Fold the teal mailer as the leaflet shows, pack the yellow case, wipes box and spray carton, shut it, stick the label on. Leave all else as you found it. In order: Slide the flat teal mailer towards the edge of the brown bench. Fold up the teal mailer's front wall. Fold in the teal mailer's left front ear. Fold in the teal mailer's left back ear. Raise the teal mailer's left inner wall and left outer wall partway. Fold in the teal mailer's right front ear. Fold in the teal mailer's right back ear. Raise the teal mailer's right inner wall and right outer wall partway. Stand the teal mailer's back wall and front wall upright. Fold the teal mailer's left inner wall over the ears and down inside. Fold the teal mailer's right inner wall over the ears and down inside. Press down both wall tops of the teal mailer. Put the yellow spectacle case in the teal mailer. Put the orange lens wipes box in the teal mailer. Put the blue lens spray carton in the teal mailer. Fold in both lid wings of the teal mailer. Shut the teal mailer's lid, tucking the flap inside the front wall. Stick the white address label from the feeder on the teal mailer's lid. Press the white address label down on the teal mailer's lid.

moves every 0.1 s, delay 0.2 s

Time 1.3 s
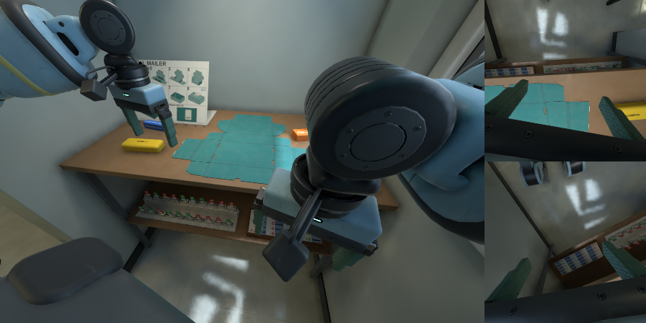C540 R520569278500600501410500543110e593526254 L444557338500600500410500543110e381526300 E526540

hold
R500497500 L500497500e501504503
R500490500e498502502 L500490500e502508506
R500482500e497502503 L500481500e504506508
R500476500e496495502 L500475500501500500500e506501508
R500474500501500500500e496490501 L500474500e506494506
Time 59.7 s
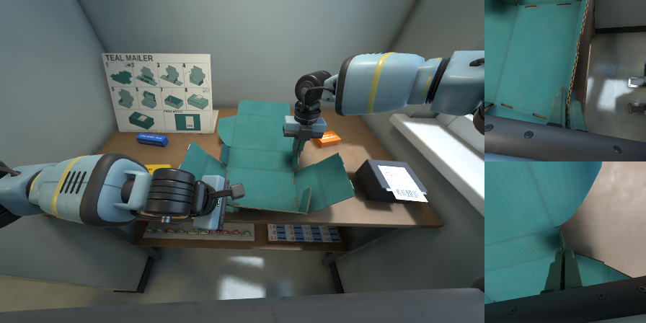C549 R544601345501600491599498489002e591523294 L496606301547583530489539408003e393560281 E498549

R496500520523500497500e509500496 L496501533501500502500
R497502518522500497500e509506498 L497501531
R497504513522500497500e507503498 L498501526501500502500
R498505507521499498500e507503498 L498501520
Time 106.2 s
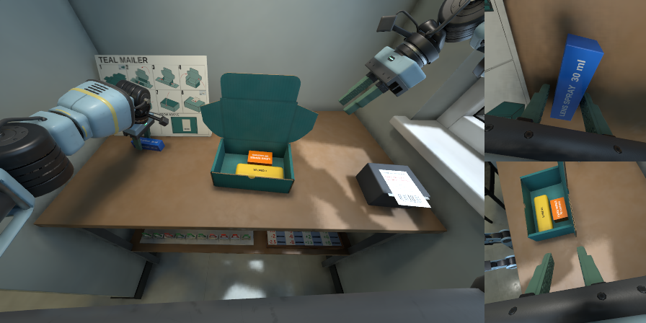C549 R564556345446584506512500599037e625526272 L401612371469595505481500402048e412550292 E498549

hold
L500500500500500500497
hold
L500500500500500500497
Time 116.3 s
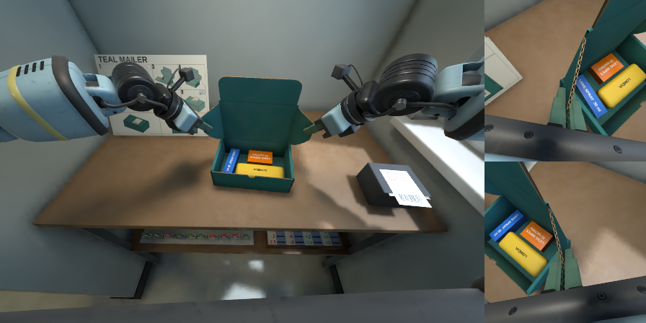C549 R545574342467579551578492562002e625521269 L475578351547576545563507423003e388535279 E498549

R489503494504530504500 L509504492504471496500
R488503495505531504500 L511504493504470495500e523513516
R488503497504532505500 L511503495504469495500e531513519
R488502498505531506500 L512503496504469494500e535509519
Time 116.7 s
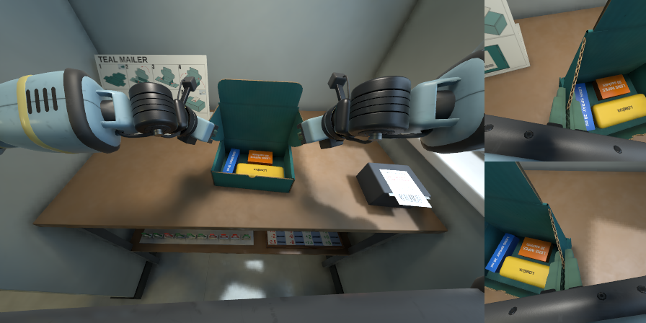C549 R540575339488574566597494525002e618519276 L479579347529571565589506454003e392534282 E498549

R491506495509522504500 L508506495509478494500
R496510490516510500500 L502511493516490496500
R499512488518501497500 L498513492519499498500
R500511489517498496520 L496512493517502500500
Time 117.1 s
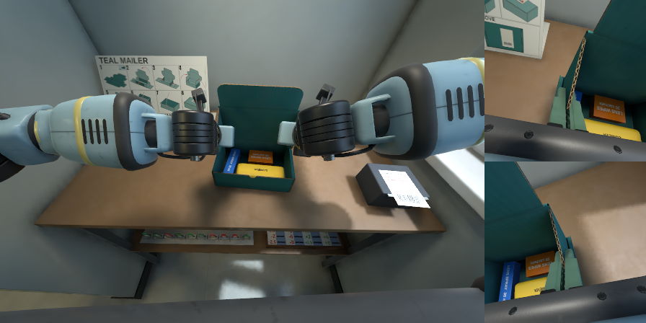C549 R535578337511567573599501484002e603519287 L484582345506563577600498493003e404540289 E498549

R501508493511498497500 L497509496511502501500
hold
L500501501501500500500
R500500500 L500501501
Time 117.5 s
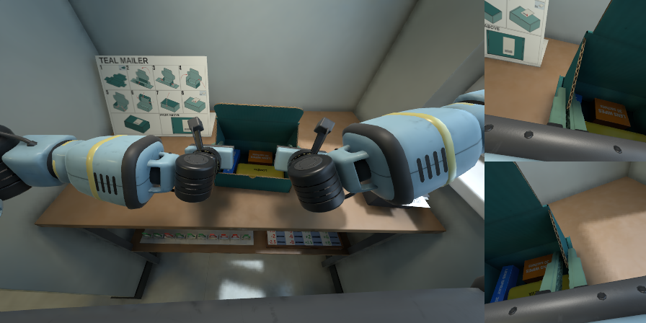C549 R535582333512547587599502485017e599524291 L483586342509543590600498491003e402548288 E498549

R503482494498498499500
R508458486497495498504e522471478
R519455489492489494500 Le501497501
R530468501487482490500
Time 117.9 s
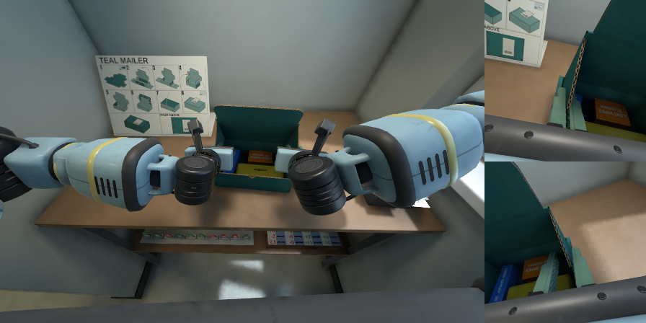C549 R536582333512547587599501485022e600522290 L483586342509543590600498491003e402548288 E498549

R532477511485478489516e552489447
R515481515484476489500e529488463
R497480517483474488500e506484483
R488479518483474487515e493487500
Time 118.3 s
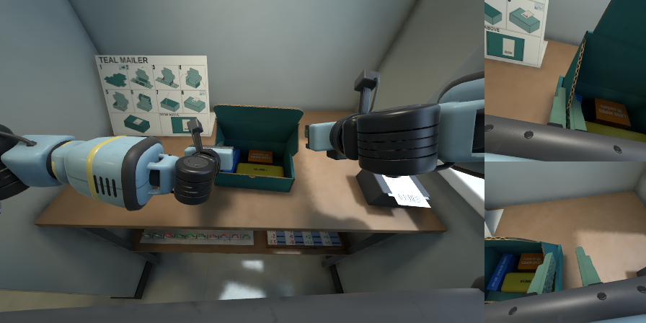C549 R545565330502558581599490506033e620512270 L483586342509542590600498491003e402547288 E498549

R486478518484474487500e486496513 L499501500
R485480518484474487500e481505523
R484480518483474487515e474510531
R483480517482473486500e464506534
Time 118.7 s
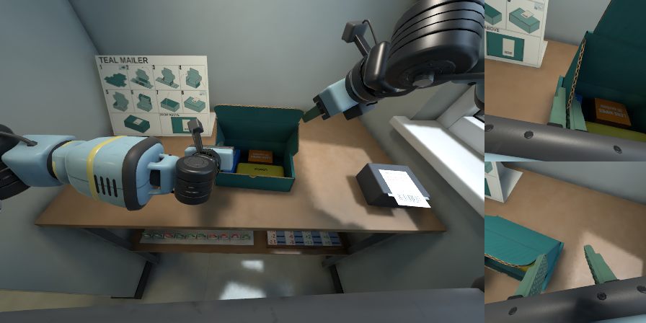C549 R544554339486579560584478549057e619508269 L483586342509542590600498491003e402547288 E498549

R479482515482471486511
R464491512482472487500
R448499508483474487508
R443506505486477488500
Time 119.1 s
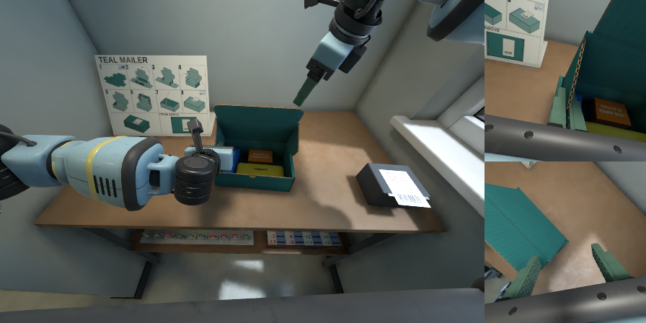C549 R536546346485594531553481583082e604509282 L483586342509542590600498491003e402547288 E498549

R448508503488481490500
R458507501491485492500
R476504500495491496500
hold
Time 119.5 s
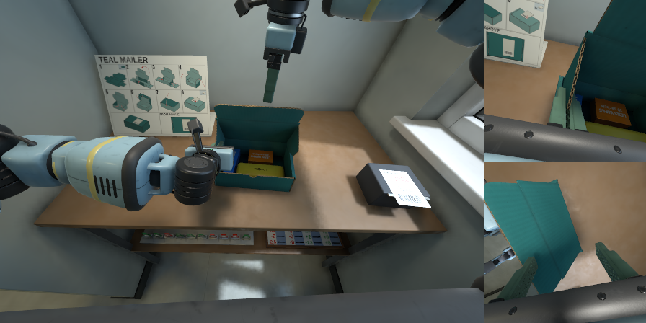C549 R514547348496600504519496598090e571509294 L483586342509542590600499491003e403547288 E498549

R501500501
hold
hold
R499506491501499499500
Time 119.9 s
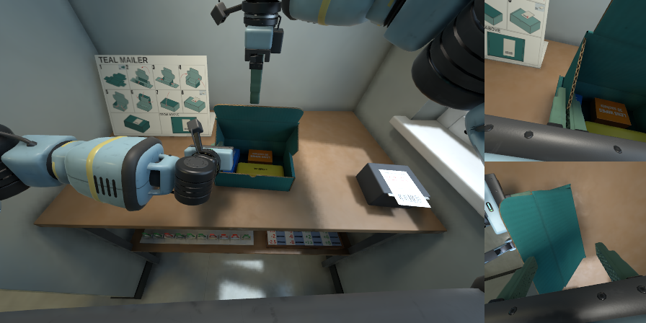C549 R507548348500600500511501599090e561511295 L483586342508542590600499491003e402547288 E498549

R499513482501498500500
R500517479500498500500
R500520481e517502500
R499523485e513505501
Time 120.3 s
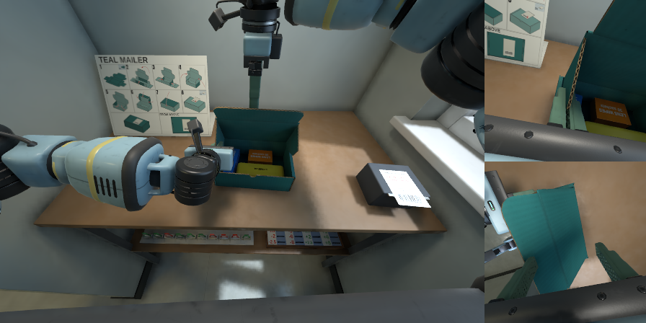C549 R507551344500600501510499600090e565511295 L483586342509542590600499491003e403547288 E498549

R499525489e510507502 L499500501498499500500
R500525494
R501524498498500500500
R501526501488500501500
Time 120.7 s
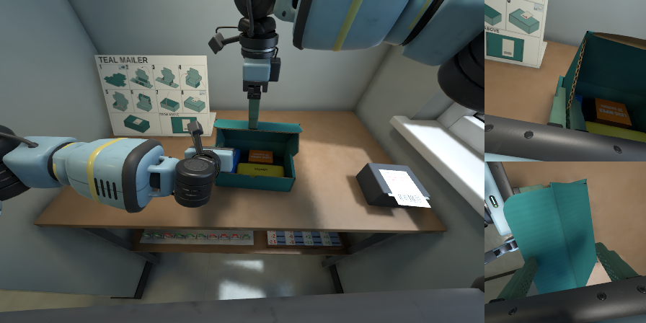C549 R506559338500600501509499600089e571513295 L483586342509541591600499491003e402547288 E498549

R501528503479500502484
R500523503 L499500502
R500514503500500500479
R501508503508500499500
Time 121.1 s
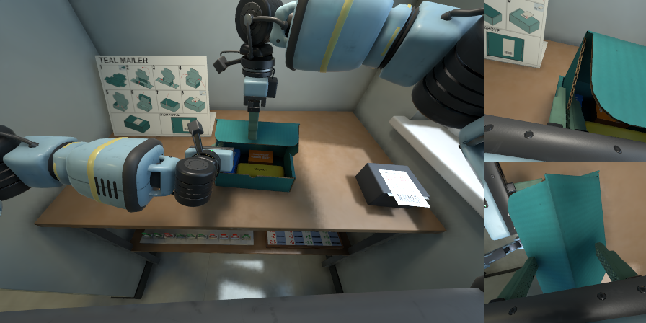C549 R506569338498599484509516598082e568521298 L483586342508542590600499491003e403547289 E498549

R500507501508500499500 L500500500499500500520
R500506501505500499500
hold
R501503502501500500500 L500500500
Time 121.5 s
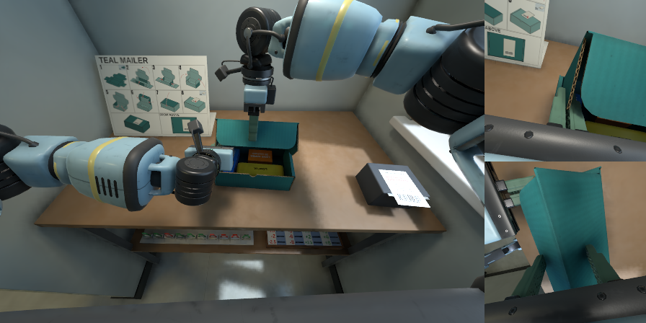C549 R506573338499599489509511599062e569522298 L483586342508542590600499491009e403547289 E498549

L499500497500501500500
L494497480500503503500
R501504501502500499497 L487495466499507508500
R500509497510501498500 L479493475497515516503
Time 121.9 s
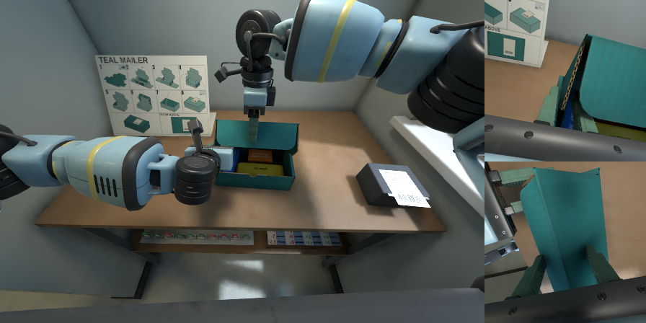C549 R506573338499600490509510599062e570521298 L483586342508543590600499491023e402547288 E498549

R500514492518501498500 L473492493496521524504e462466476
R500517489521500498500 L470492502495524527500e462460471
R500520489521500497497 L469491504495525527500e467463468
R500520491519500498500 L468492504495525527500e471465467
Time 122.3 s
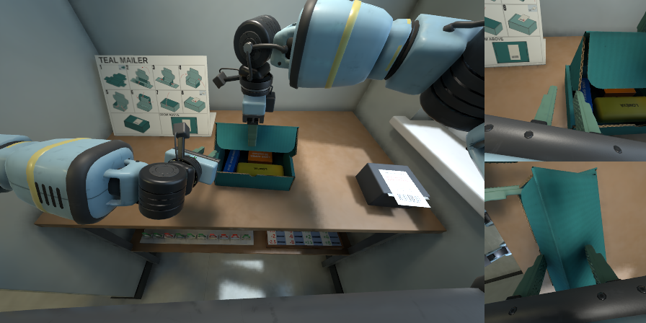C549 R506575337500600500509500600059e574519297 L476584332515547587596515475027e391539282 E498549

R500519493517500498497e502493497 L470493503496523525500e478469470
R500516496513501499500 L481495503497515516500
R500514496509500499500 L493498502499506506503
R500513497505500499500
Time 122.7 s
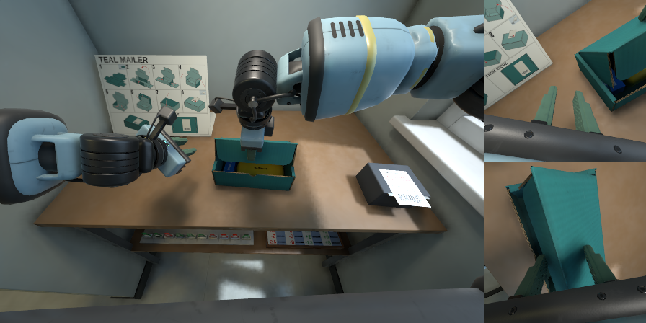C549 R506583333503594533508467594056e578515295 L461579333524561575563549440027e378524268 E498549

R500512497502500500500
R500511497
R500511496496500500523
R500509492488500501500
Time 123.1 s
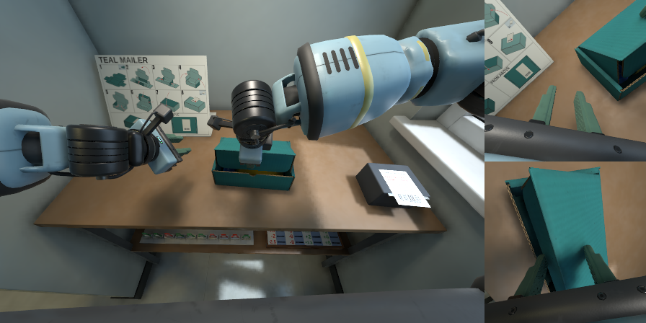C549 R506587331504590543508457590056e577515295 L460579334524563574557552437030e377522266 E498549

R499507490481501502525
R499507489479501502500
R500508490481500501500
R500509493484500501500
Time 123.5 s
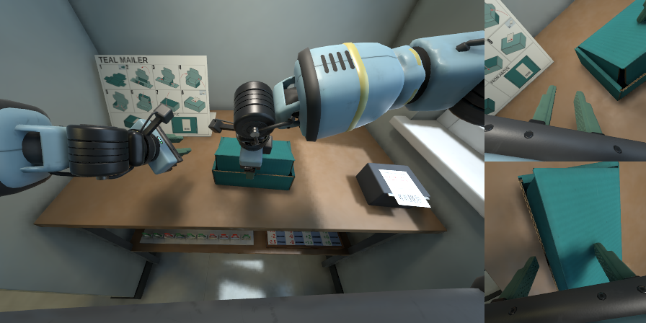C549 R505590327502596529509471595090e578519296 L460579334524563574557552437030e377522266 E498549

R500508496487500501500
R500509498490500501500
R500509499493500501500
hold
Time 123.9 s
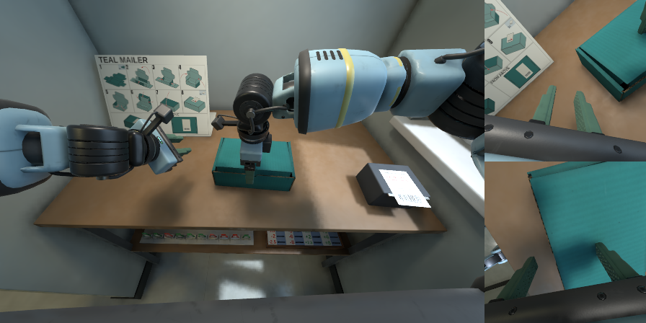C549 R505593324501600507509493599090e577524298 L460579334524563574557552437030e377522266 E498549

hold
hold
R509475503499500501491e510487495
R521453508499500503464e524477489
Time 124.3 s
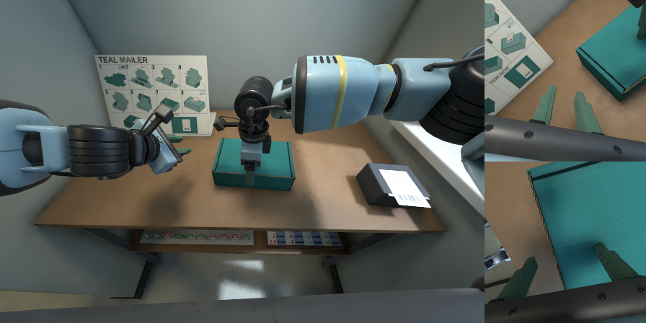C549 R505595324500600501509499600090e577526298 L460579334524563574557552437030e377522266 E498549

R540457516501500507500
R557478521501500510460
R566488524500500511500
R566488525500500511460
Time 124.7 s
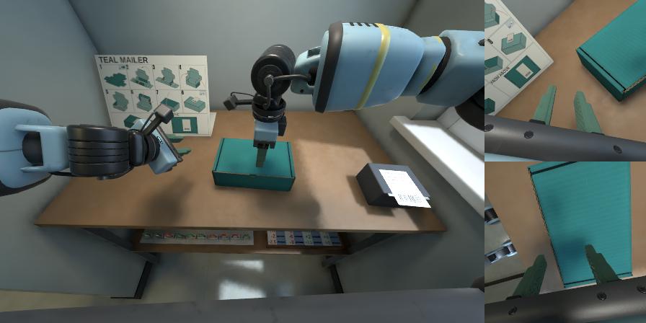C549 R514582328495600501509499600054e587521295 L460579334524563574558552437030e378522267 E498549

R565487525501500511500e546511474
R560489522501500510500e536507476
R539493514501500506500e520505486
hold
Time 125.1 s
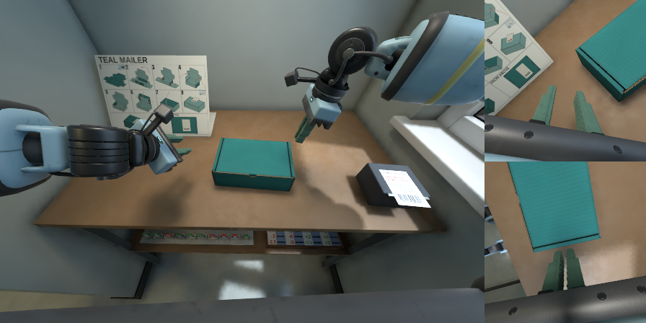C549 R542576338478598502509500600000e611526284 L460579334524563574557552437030e377522266 E498549

R500500501
hold
B500500499
B498503493
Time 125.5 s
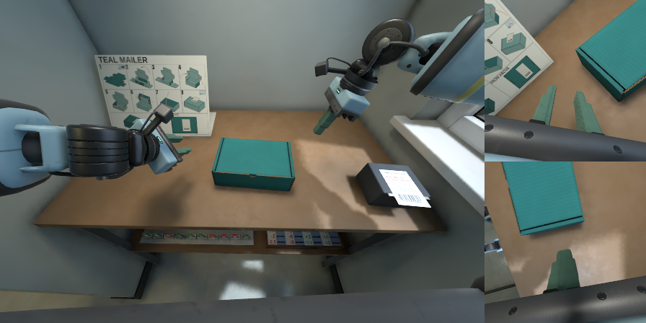C549 R552574342473596503509500600000e616527280 L460579334524563574557552437030e377522266 E498549

B493509481
B489516466
B485522453
B482527442
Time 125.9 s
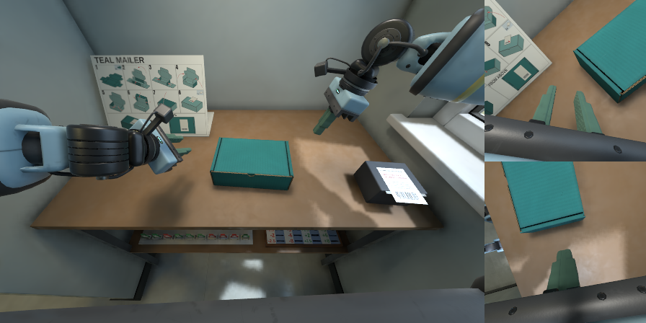C549 R552574342473596502509500600000e616527278 L460579334524563574557552437030e377522267 E498549

B479531434
B478534429
B477535426
B477535425
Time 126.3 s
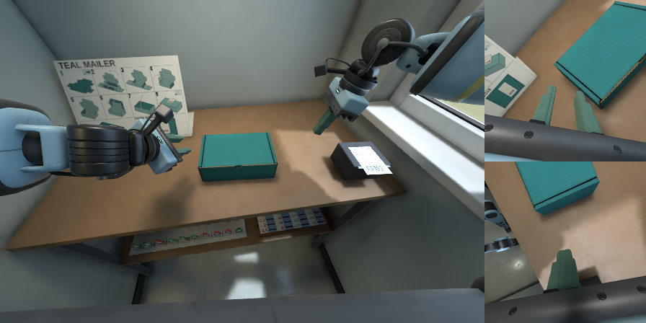C549 R552574342473596503509500600000e616527280 L460579334524563574557552437030e377522266 E498549

B478534428
B480531433
B482527442
R500501501 B485522452
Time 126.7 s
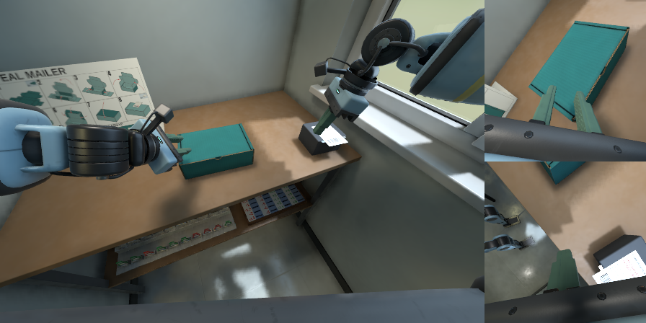C549 R552574342473596503509500600000e616527280 L460579334524563574557552437030e377522267 E498549

B489516464
B493510478
B498504492
hold
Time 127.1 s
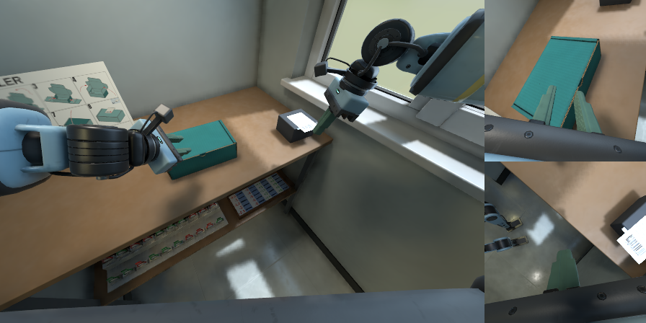C549 R552574342473596503509500600000e616527281 L460579334524563574558552437030e378522267 E498549

hold
hold
L500500499
hold
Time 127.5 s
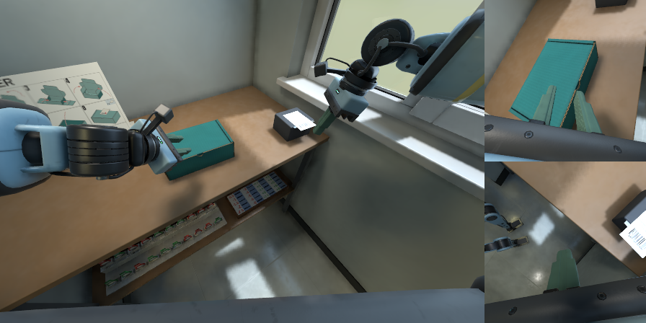C549 R552574342473596503509500600000e616527280 L460579334524563574557552437030e377522266 E498549

hold
R501501502502500500513 L499500502499500500492
R506503509514498498500 L491500511492501501500
R511505516526496497526 L483499520484503502485e501491497
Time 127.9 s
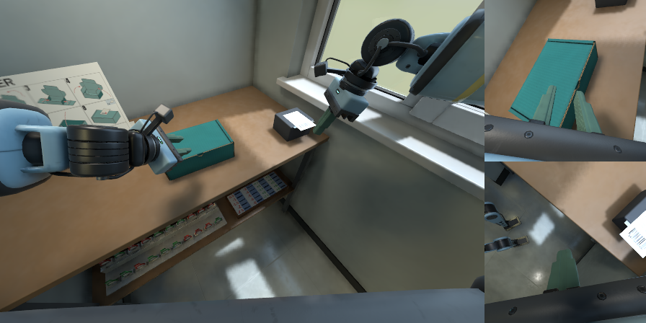C549 R552574342473596503509500600000e616527280 L460579334524563574557552437030e377522266 E498549

R514505520532494496500 L480497525481503502500e501496500
R514504521534494496500 L479496525480503502500e505501506
R514503521534494496513 L479497525479504502495e510503512
R514503520533494496500 L480497524479504501500e515502516
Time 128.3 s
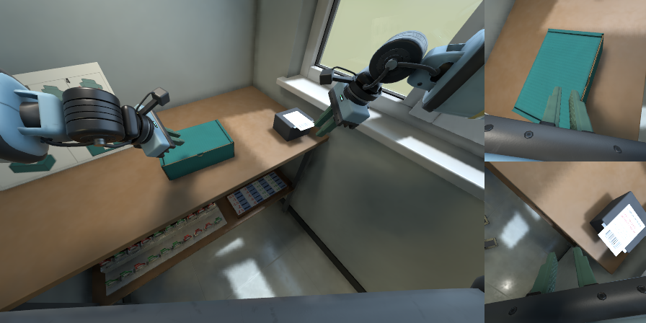C549 R556576348476592531503468595026e623529274 L454578341525576560555540427014e378520266 E498549

R513501519533494497513 L481496523480504501493
R511501517531495497500 L482496522482503501500
R509501515529495497500e511531485 L483496521483503502500
R507502513526495496503e508535488 L484496519485503502500
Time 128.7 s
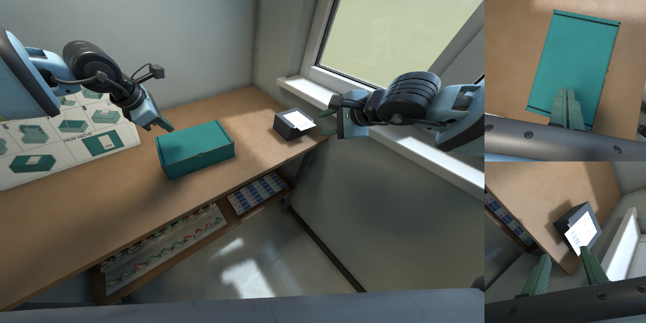C549 R562577356476568570493427568052e632535265 L445577352525591533550517415000e384521272 E498549

R505507511518497497500 L490497512491502501500
R502512509509499499500 L496500504497500500500
R500513508504499500500
R500515508503499499500
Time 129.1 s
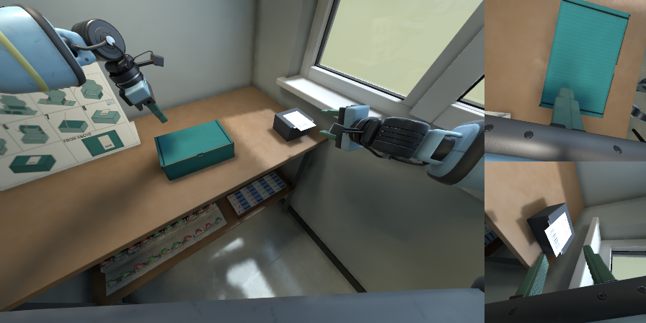C549 R564579361473542586486409540055e635547260 L439576359525596513546500411000e395523281 E498549

R500515509503500499500e496524502
R499516509503500500500e494538499
R501514506502500500500e495536496
R502506503e497519497
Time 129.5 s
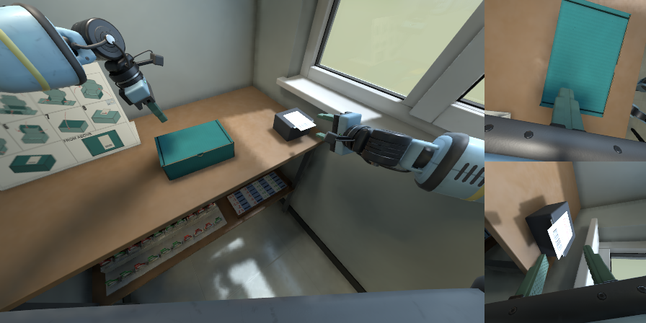C549 R564585365472536589485407533055e634554262 L439575359525596513546500411000e395523281 E498549

hold
hold
hold
R497508510500500500473
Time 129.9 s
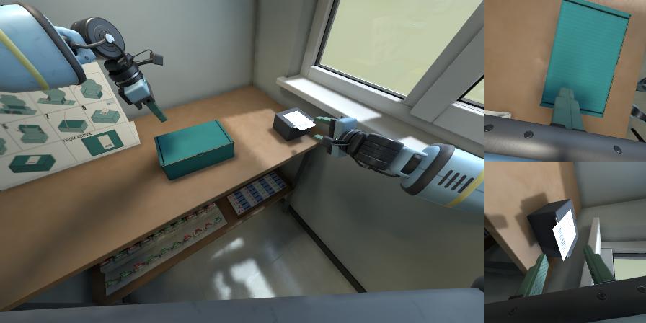C549 R565588367472534590485406531055e632563260 L439575359525596513546500411000e395523281 E498549

R495514519e487516512
R494514520e485519512
R495509517e487516509
R495505515501500500500
